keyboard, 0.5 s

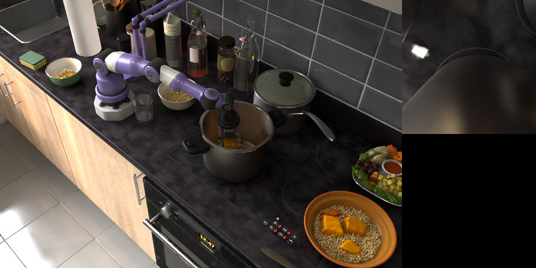R 92 1022 980, 9 99 13, 100 -8 -3, 49. Camera 1048, 0 71 71, 100 1 0

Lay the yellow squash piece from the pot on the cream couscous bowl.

> d1 r50 s4 k2 e1 l3 x3
